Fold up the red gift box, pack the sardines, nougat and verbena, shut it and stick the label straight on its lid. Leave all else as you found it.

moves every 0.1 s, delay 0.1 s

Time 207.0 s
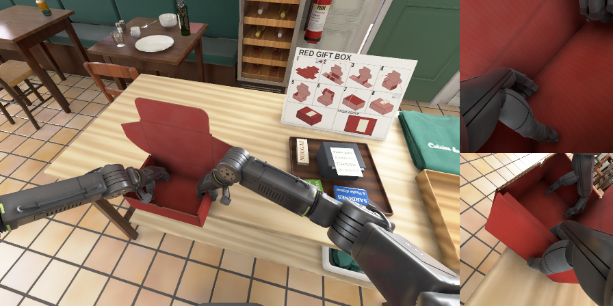C550 R484652331515599496406516529008t513536604i517556604m503556604r490562602l477572593e562606289 L440656343500600502459502409068t512502605i517422605m503421605r490421602l477420590e383580274 E500550

R494504504500499500500t500502498i500504500m500504500r500504500l500502499 Lm501504501
R495504504t500496500i500505501m500505501r500504500l500505498e497495505
R495505504499499499500t499489500r500502500e498493507
R495505504t499487500i500502501m500501501r500499500e498492508
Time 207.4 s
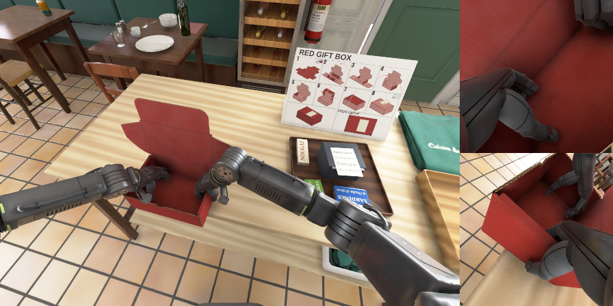C550 R483653331516599496405516528019t514530604i517561604m503561604r490567602l478572592e560606290 L440656343500600502459502409068t513502605i517422605m503421605r490421602l477420590e383580274 E500550

Rt499487500i500499500m500499501r500497500 Lt506476500
R497505503t499491500i500497500m500498501r500496500l499502500
Rt499494500r500496500
Rt499498500i500499500r500496500l499501499
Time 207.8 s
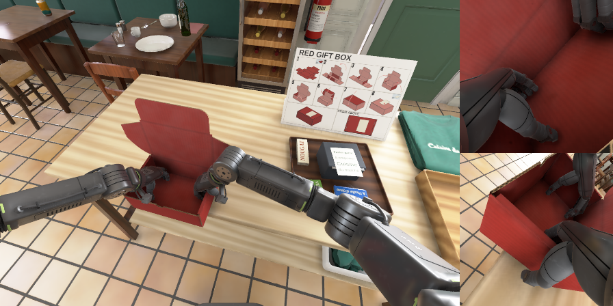C550 R482653332516599496406517528035t513514604i517562605m503561605r490565602l478574592e561604292 L440656343500600502459502409068t513501605i517422605m503421605r490421602l477420590e383580274 E500550

Rt499500501l499499500
Rt499498500i500499500m500499500r500499500l500499500
Rt500500501i500496500m500495500r500495500l500494500
Rt500501500 Lm502505501
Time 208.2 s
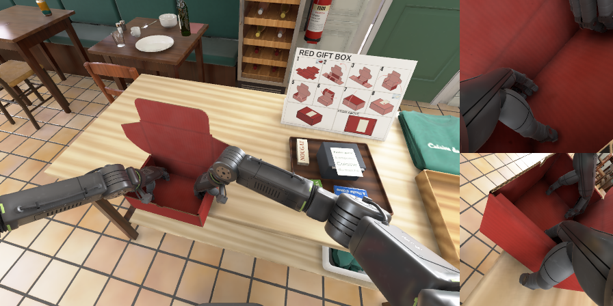C550 R482653332516599496406517528037t512510604i517560605m503559605r490561602l477573592e560604292 L440656343500600502459502409068t513501605i517422605m503421605r490421602l477420590e383580274 E500550

Ri500495500m500495500r500495500l500495500
Ri500495500m500495500r500495500l500495500
Rt500501500m500495500r500495500l500494500
Ri500495500m500495500r500495500 Lm501506501
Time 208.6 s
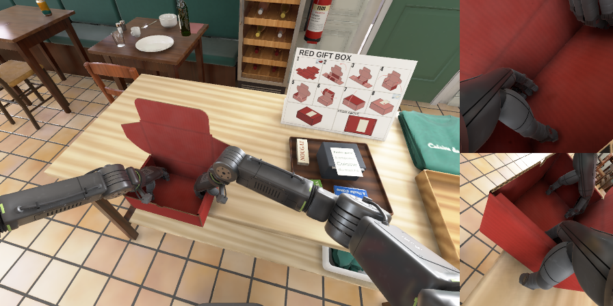C550 R482653332516599496406517528030t513511604i517554605m503553605r490554602l477565592e561604292 L440656343500600502459502409068t513501605i517422605m503421605r490421602l477420590e383580274 E500550

Ri500495500m500495500r500495500l500495500 Lm501506500
Ri500495500m500495500r500495500l500495500
Ri500495500m500495500r500495500l500495500
Ri500495500m500494500r500495500l500495500
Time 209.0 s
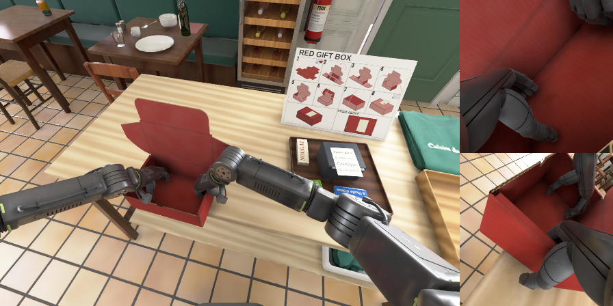C550 R482653332516599496406517528026t513510604i517549605m503548606r490549602l477560592e560604292 L440656343500600501459501409068t512501605i517422605m504422605r490421602l477420590e383580274 E500550

Ri500495500m500499500r500495500l500495500
Rt500506500m500498499r500494500l500494500
Rt501521497i500492496m501495497l500490500
Rt503534490i499486492m501491495r500496498l500487500
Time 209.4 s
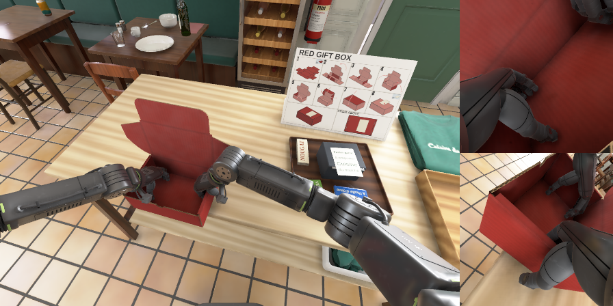C550 R482653332516599496405517528019t513514604i518545606m503546606r489544603l477552592e561604292 L440656343500600501459501409067t512501605i517422605m504421605r490421602l477420590e383580274 E500550

Rt503538486i499481489m501488494r501492496
Rt502526490i498481489m501488493r502490495 Lm501505501
Rt502521492i499480489m501487493
R499504502m502488493
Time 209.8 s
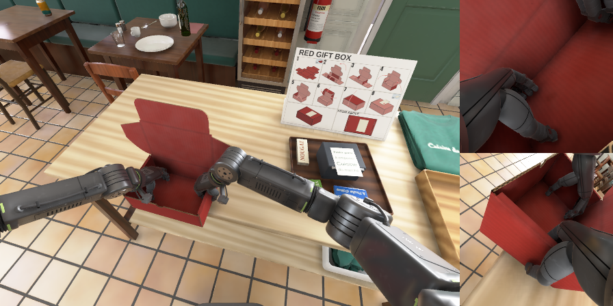C550 R482653332514599496405515527005t514527602i517544604m502544605r490544603l476543592e561604291 L440656343500600501459501409067t512501605i517422605m504422605r490421602l477420590e383580274 E500550

Rt502522491
R500504502 Lt507476499
R501504501
Lm500504501
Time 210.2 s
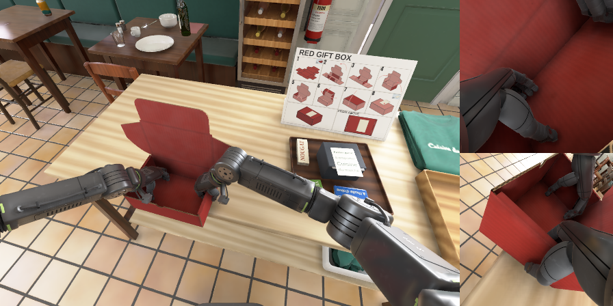C550 R482653332514599497405514527004t514527602i518544604m507544605r490544603l476543592e561604291 L440656343500600501459501409067t512502604i517422605m504422605r490421602l477420590e383580274 E500550

R502504501i498481490r501491495l502498499
R503504501 Lt506475500
hold
R504504500
hold
Lm499503501
R504503500
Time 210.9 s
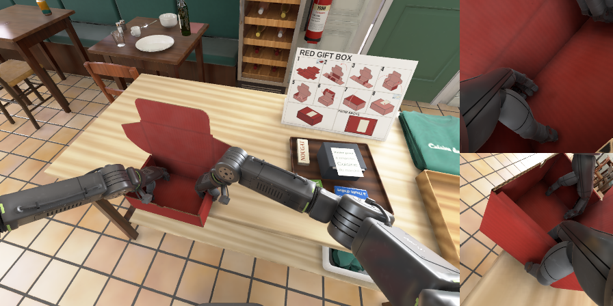C550 R483653331515599496405515527004t514528602i518545605m507545605r491544603l477543592e562604291 L441656343500600502458502409067t513502604i517422605m504422605r490421602l477420590e384580274 E500550

R505503500 Lt506476501m499503502
Rt501520492m498487492l502498499
Lt505477501
Lt505477500
Ri498480489m502489494r501490494l502498499
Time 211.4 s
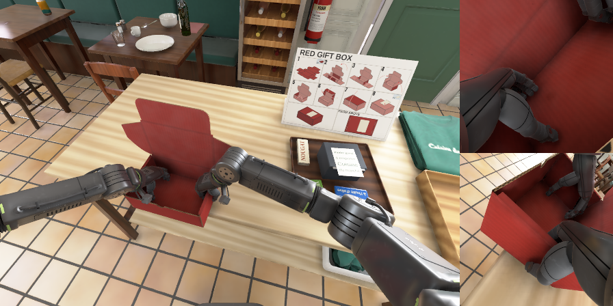C550 R483653331515599496405515527004t514528602i518545605m501545605r490545603l477543592e563604291 L441656343501600502458502409067t513502605i517422605m504422606r490421602l477420590e384580274 E500550

Lm498502501
hold
R505504501500501499500t500515495i499484492m502492496r500493496l501499499
R505504501500501501500t500508498i499487494m502494497r500494497 Lm498501501
R506505500501501504500t499504499i500489495m502495498r500493496l501500500 Lt505476500
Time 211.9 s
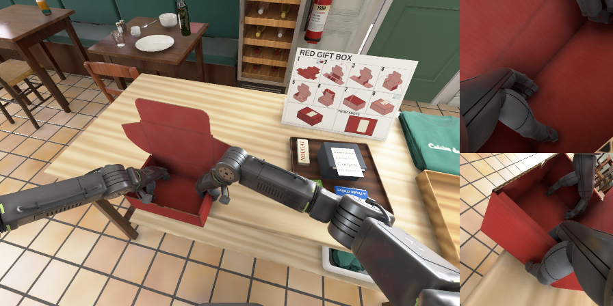C550 R483653331515599496405515527005t513528602i516545605m502546605r490545602l477544592e563604291 L441656343501600502458502409067t513502605i517422605m504422605r490421602l477420590e384580274 E500550

R506506501501501506500t499501500i501490496m502493497l501500500
R506507500502501507500t499499501i499492497
R506510500501501506500t499498501i498493497r501494497
R506512500501501504500t501502499m500496498r500499500l500499500 Lm498501501
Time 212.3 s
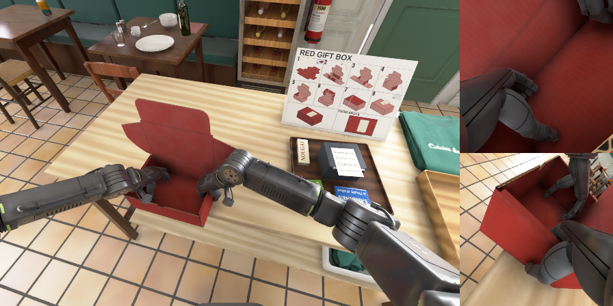C550 R483653331508600498404508528006t513526603i519545605m504545605r490545601l478544592e565605289 L441656343501600502458502409067t513501605i517422605m504422605r490421602l477420590e384579274 E500550

R506514500
R506515500t501502499i499495498r499500500
R506515500t500501500 Lm498501501
R506516500
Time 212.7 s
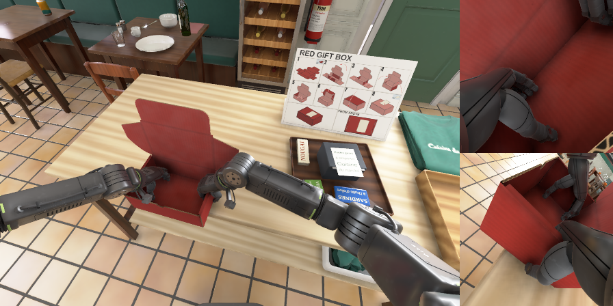C550 R483655332505600500404505528006t513527602i517545605m504545604r489546602l477545592e566606288 L441656343501600502458502409067t512501605i517422605m503421605r490421602l477420590e384580274 E500550

R506516500m500497499 Lm498501500
hold
Rt500501500
hold
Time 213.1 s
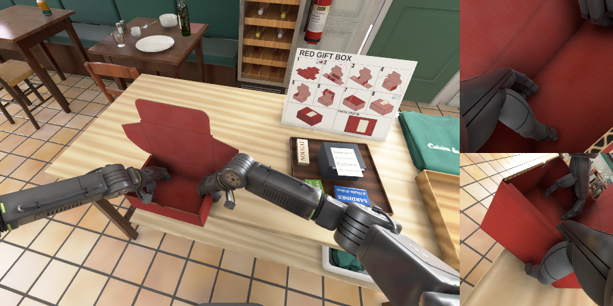C550 R483655332506600501404505528007t513526603i517545605m504545605r489546602l477544592e566607288 L441656343501600501458501409067t512500605i517422605m502421605r490421602l477420590e384580275 E500550

Lt506478500m500502501
hold
R506515500498501502500
R507517500t500500499
R507519500 Lt506479500
R507520500498501502500
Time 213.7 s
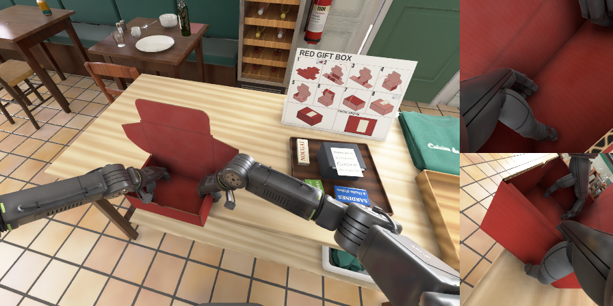C550 R483655332505600501404505528007t513526603i517545605m504545605r489545602l477544592e566607288 L441656343500600501458501409067t512500605i517422605m503421605r490421602l477420590e384580275 E500550

R508521500t500501500
hold
Lm500503501
hold
Lt506480500
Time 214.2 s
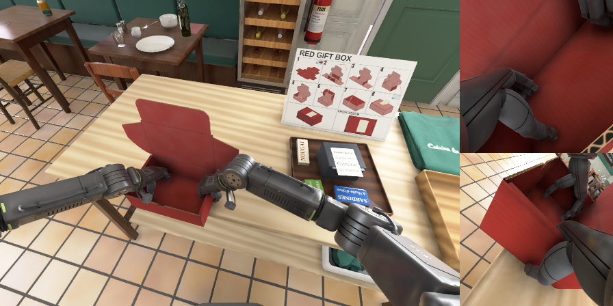C550 R483656333505600502404504528007t513525603i517544604m504545604r489545601l476544592e566607288 L441656344500600501458501409066t512500605i517422605m503421605r490421602l477420590e384580275 E500550

hold
R508518500497501502500t501505499i500494498m500496499r501499500 L500514502502500499500
R508512500497501503500t501510497i500492497m500495498l501499499 L500508501502501499500m501503500
R507506500498501504500 L501498500502502499500t506481500m501504500
R507501499498501505500t501513496i499487496m501491498 L502484499502502499500
R507499499 L503468499502502499500t504483500
R506499499t501514495i498487495m500490497r500499499 L502448499t500498500m500499500
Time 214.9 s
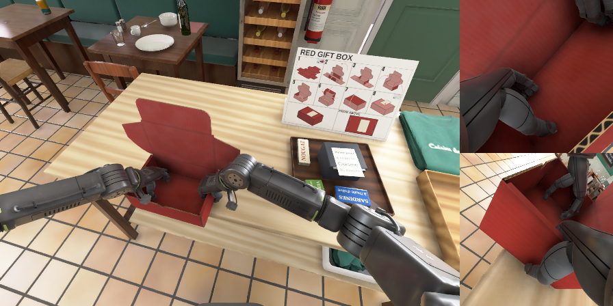C550 R484655331503600501404503528005t513526603i518543605m503544605r490545602l477544591e568607286 L441655341500600501456501410053t517488605i517422605m504424605r490421602l477420590e384578273 E500550

R505499498t501516495i498489496m500492497 L500438496502501499500t496513500m500498500
R507500500t502518494 L498437495502501498500t495517500m500497500e485468489
R513500504l500501500 L495445493503502498500t496514499
R523501509500500501500 L493456491504503497500t498508499
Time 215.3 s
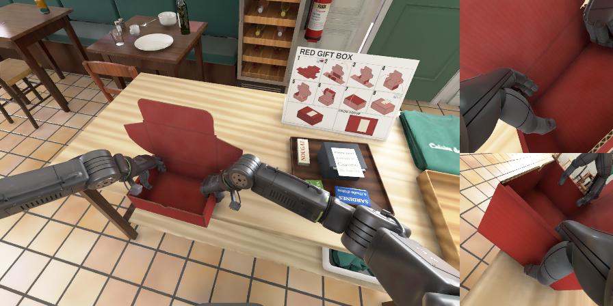C551 R485654330501600500404501528005t513524603i518541605m504541606r490544601l477543591e569607284 L441638341501600504455504411058t515492605i517422605m504422605r490421602l477420590e378571269 E500550

R532501513500499501500 L490467489505505497500
R539501516 L488477487506506496500
R543501517 L486483485507506496500
R545501518 L486487484507506496500
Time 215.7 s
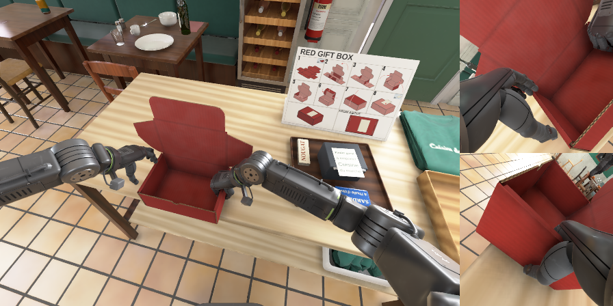C551 R494654334500600501404500528004t513524604i519540605m504541606r490544601l477544591e575605284 L438625338505600509451510413066t513500604i517422605m504421605r490421602l477420590e374563262 E500550

R546501519 L485488484507507496500
R546501519 L486488484507507495500
R542500518499499501500 L487489486507506496500
R530500512 L491492490505504497500
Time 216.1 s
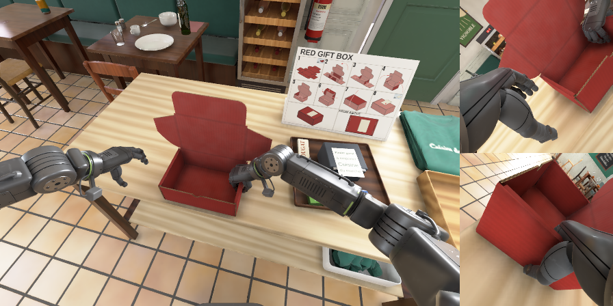C551 R510654341500600501404500527004t513524604i519540605m504541606r490544601l477544591e584602283 L432620333512598517445521419066t513500604i517422605m504421605r490421602l477420590e370558250 E500550

hold
R506501501500500500500
hold
hold
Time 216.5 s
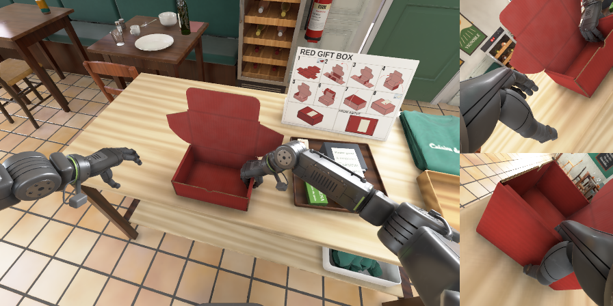C551 R515654343500600500404500526004t514524604i519540605m504541606r490544601l477544591e585601282 L431619331514597520444524421066t513500604i517422605m504421605r490421602l477420590e369557248 E500550

hold
hold
Rt503519493i497492496 L502500499
hold
hold
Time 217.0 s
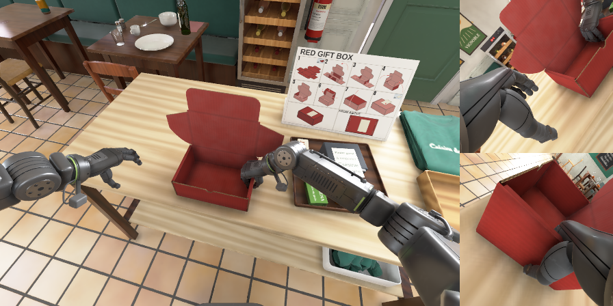C551 R515654343500600501404500527004t513524604i516540605m504541606r490544601l477544591e585601282 L431619331514597520444524421066t513500604i517422605m504421605r490421602l477420590e369557248 E500550

L502500499
hold
Rt503518494m500493496
hold
Rt502515496
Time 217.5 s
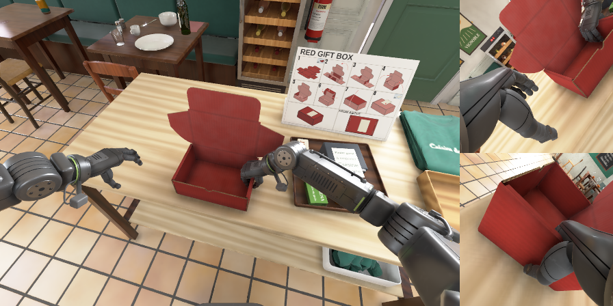C551 R515654343500600501404500527005t513524604i516541605m505541606r490544601l477544591e585601282 L431619331514597520444524421066t513500604i517422605m504421605r490421602l477420590e369557248 E500550

Rt501508498i501496498m499497498
R501499499t500500499i500501500m499500500
Rt500499499m500501500r500501500l500501500
R501498500t500499500i499502500m500502500r500502500l500502500
R501497500t500498500i499502500m500502500r500503500l500503500
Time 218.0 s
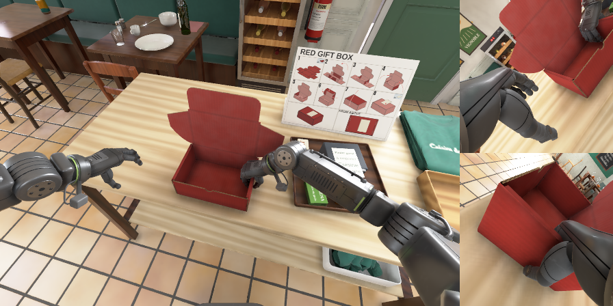C551 R515654343500600500404500527008t513522603i516543605m504542606r490544601l477544591e585601282 L431619331514597520444524421066t513500604i517422605m504421605r490421602l477420590e369557248 E500550

R501496499t500497500i499504500m501504500r500505500l500505500
R500487499t500492500i500516501m501512500r500509501l498512501
R500476499t500488501i500517501m500521501r500513501l499516501
R500462499t500484501i501517500m500522499r500517501l499517501
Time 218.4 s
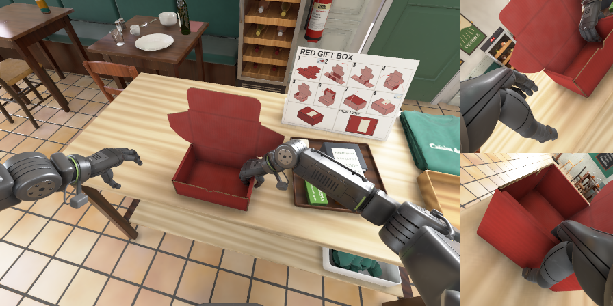C551 R515651343500600500404500527027t513515604i515554606m505555607r490553601l476556592e586600283 L431619331514597520444524421066t513500604i517422605m504421605r490421602l477420590e369557248 E500550

R501452499t500482501i501518500m499520499r500519501l499518500
R501446499t500484500i501519499m499512499r500516501l500516499e511479511
R501444499t500491500i502515500m499511500r500514500l501511498
R501456499t500498500
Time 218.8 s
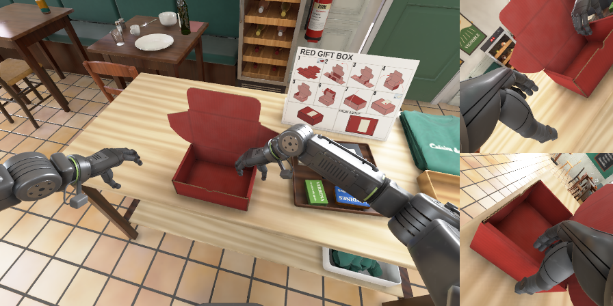C551 R515637343500600501404500527064t513497605i516574606m504573606r490572603l476575592e589596284 L431619331514597520444524421066t513500604i517422605m504421605r490421602l477420590e369557248 E500550

R501473499t500503500l501504499
Rt500504500
hold
hold
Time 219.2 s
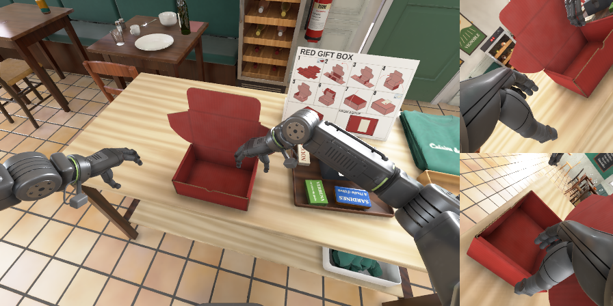C551 R515628343500600500404500527067t513499605i518579606m504579606r490578602l477579590e591591287 L431619331514597520444524421066t513500604i517422605m504421605r490421602l477420590e369557248 E500550

hold
R500499499
R501499499t500498500i500502500m500502500r500503500l499503499
R518496492500507501500t500497500i500503500m500503500r500504500l499504498
R542492482500516502500
R563489473500524503500m500502499
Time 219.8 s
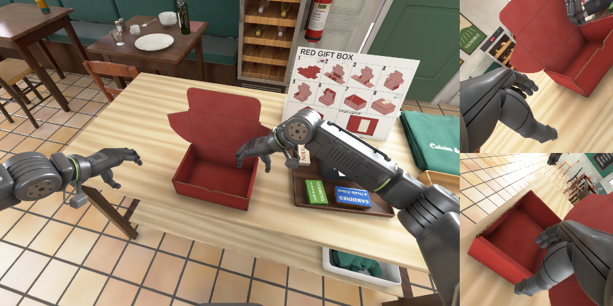C551 R518627342500600500405500530071t513498605i518581606m504581606r490581602l477580590e592591286 L431619331514597520444524421066t513500604i517422605m504421605r490421602l477420590e370557248 E500550

R575487469500528504500
R578489470500531504500
R578493474500533504500
R576498479500535505500 L500500500
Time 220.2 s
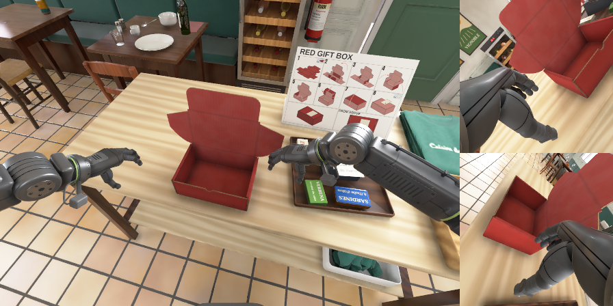C551 R540624333495600502419495558073t513497605i518582606m504582605r490582602l477580590e610586268 L431619331514597520444524421066t513500604i517422605m504421605r490421602l477420590e369557248 E500550

R576503485500537505500
R576507489500539505500
R576511492500540505500
R576513494500540505500
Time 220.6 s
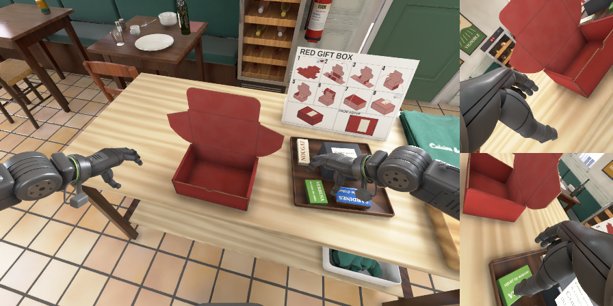C551 R565625328491599505451491586073t513497605i518582606m504582605r490582602l477580590e623571249 L431619332514597520444524421066t513500604i517422605m504421605r490421602l477420590e369557249 E500550

R576513495500541505500
R575514496500541505500
R574513496501541505500
R558510496501532503500
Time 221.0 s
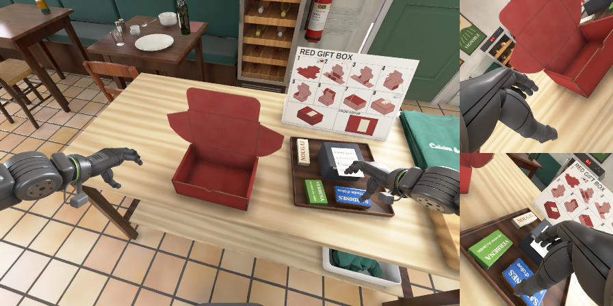C551 R589630327488599509495490599073t513497605i518582606m504582605r490582602l477580590e627556241 L431619332514597520444524421066t513500604i517422605m504421605r490421602l477420590e369557249 E500550

R536506497501520502500
hold
hold
hold
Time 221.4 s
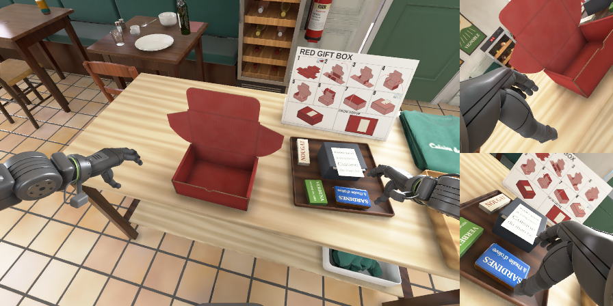C551 R601632326488598513517489598073t513497605i518582606m504582605r490582602l477580590e627551239 L431619332514597520444524421066t513500604i517422605m504421605r490421602l477420590e369557249 E500550

hold
R504510500497499506500t500503500i500497500m500497500r500497500l500501500
R509520502496499512500t500508501
R512528504495499516500t500502500i500499500r500498500
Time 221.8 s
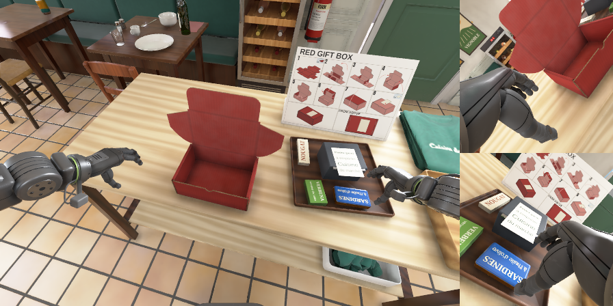C550 R602634327483598510517493598068t513499605i518579606m504580605r490580602l477580590e627553239 L431619332514597520444524421066t513500604i517422605m504421605r490421602l477420590e369557249 E500550

R512530505497499516500t500506500i500498500m500498500
R507531506498500511500t499498499i500500499m499500500
R501530506
R496527505500500502500i500501500
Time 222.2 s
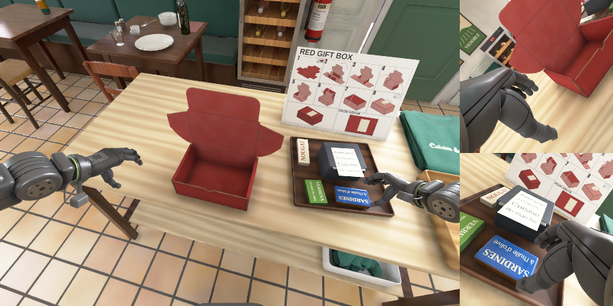C551 R604643328469595507517498598064t513502605i518578605m503579605r490580602l477580590e626560240 L431619332514597520444524421066t513500604i517422605m504421605r490421602l477420590e369557249 E500550

R494523504t500498500
R495517504
R495513504
R497511503
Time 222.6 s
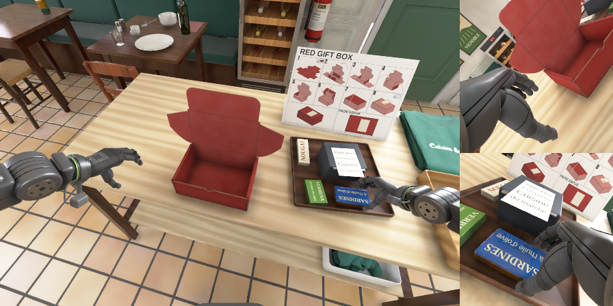C551 R602651330468594507517498599067t512499604i518579605m503579605r490580602l477580590e624570242 L431619332514597520444524421066t513500604i517422605m504421605r490421602l477420590e369557249 E500550

R498510502
hold
R499510500t501503501
Rt502504501
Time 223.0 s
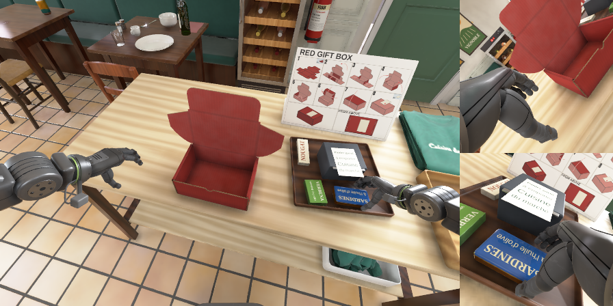C550 R602652331468595506517499599070t511497604i518579605m503579605r490580602l477580590e624571244 L431619332514597520444524421066t513500604i517422605m504421605r490421602l477420590e370557249 E500550

hold
Rt503506501
hold
R500507499t502505501m501499500r500498500l500498501
R501504501t502512501i500496500m501497500
R501502501t502521501i500490501m500494500
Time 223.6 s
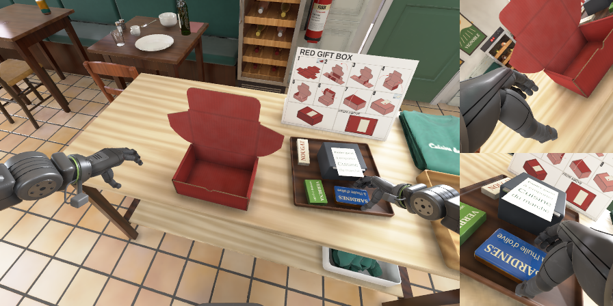C550 R602652331468595505516500599069t511497604i518579606m504578605r490578602l477579590e624571244 L431619332514597520444524421066t513500604i517422605m504421605r490421602l477420590e369557249 E500550

R501501502t503532499i500486501m500492500
R501502502t502528498i500489500m500493500
Rt500494499i500502499m500502500
R501503500t500492499i500502499
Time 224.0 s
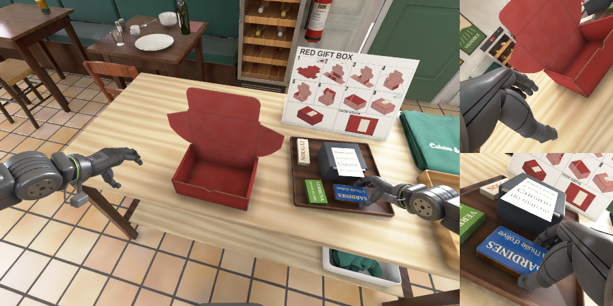C551 R602652331468595507517499599055t513508605i518575606m504576605r490578602l477578590e624572243 L431619332514597520444524421066t513500604i517422605m504421605r490421602l477420590e369557249 E500550

R500506499t500491499
R500506499t500495499
R500504499t500499500
Rt500502500
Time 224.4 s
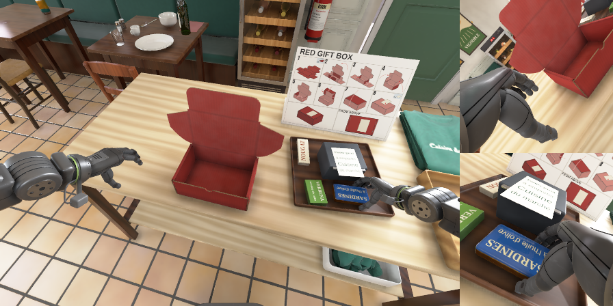C551 R602653332468595507517498599065t513500604i518577605m503577605r490578602l477578590e623573243 L431619332514597520444524421066t513500604i517422605m504421605r490421602l477420590e369557249 E500550

Rr499499500
hold
Rr498499501
Rt500504500i500496500m500497500r499496501l500498501
Rt500507500i500494500m500495500r499494501l500495501
Ri500494500m500495500r499495500
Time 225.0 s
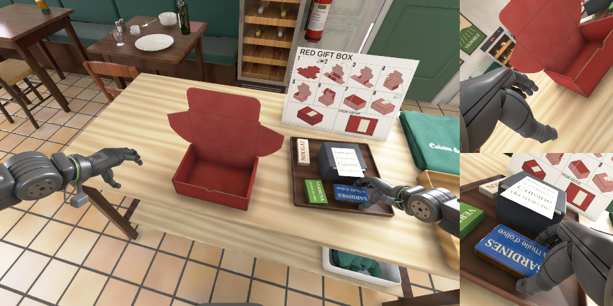C550 R602653332469595508517497598060t513503604i518576605m503576605r490577602l477577591e624573243 L431619332514597520444524421066t513500604i517422605m504421605r490421602l477420590e369557249 E500550

Rt500501500i500499500m500495500l500495500
Rt500508500i500496500m500499500r499492500l500496500
Rt501520499i499490500m500496500
Rt502532495i499484499m500493499
Rt502533494i499483499m500491499r499495501
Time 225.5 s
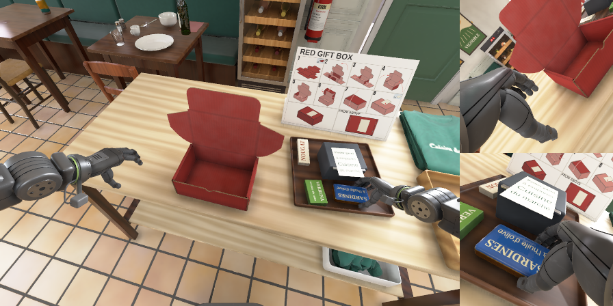C550 R602653332469595508517497599055t513506604i517574605m503574605r490574602l477570592e624573243 L431619332514597520444524421066t513500604i517422605m504421605r490421602l477420590e369557249 E500550

R500501497i500481499m500490499r500496500
R500498496
R501494495i500481498
R502484492
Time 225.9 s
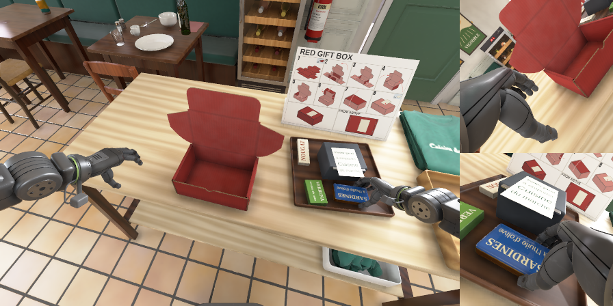C551 R602653331468595508517498599054t513507604i518574605m503574605r490575602l477570592e624573243 L431619332514597520444524421066t513500604i517422605m504421605r490421602l477420590e369557249 E500550

R502472489
R501461486
R499452484
R497445485
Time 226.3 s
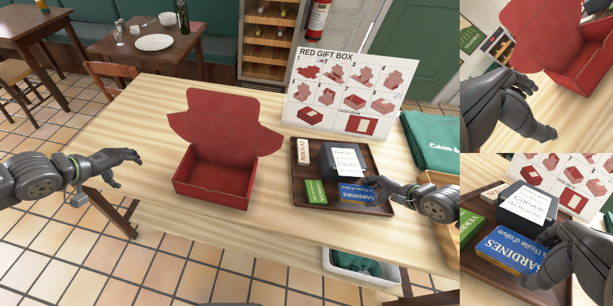C551 R603645328469595508517498598054t513507605i518573605m503574605r490574602l477570592e625565241 L431619332514597520444524421066t513500604i517422605m504421605r490421602l477420590e369557248 E500550

R494444488
R494458492
R496476495
Rt500532493
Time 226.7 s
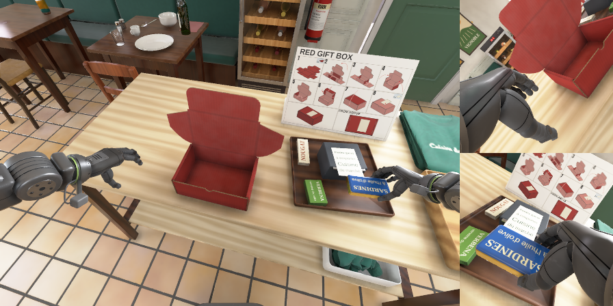C551 R602629325469595507517498598054t513507605i518573605m503574605r490574602l477570592e627546239 L431619332514597520444524421066t513500604i517422605m504421605r490421602l477420590e369557249 E500550

R499497498
hold
hold
hold
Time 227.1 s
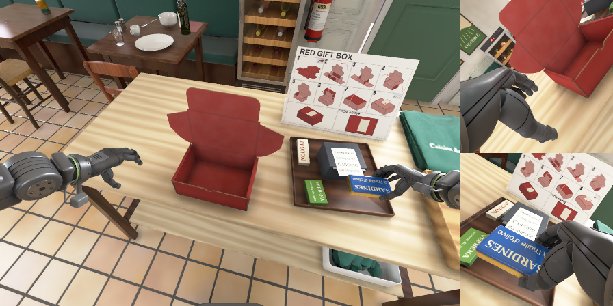C551 R602628325468595507517498598054t512507605i518573605m503574605r490574602l477570592e627545238 L431619332514597520444524421066t513500604i517422605m504421605r490421602l477420590e369557249 E500550

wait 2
R500498497
R501498496
hold
R500498498
hold
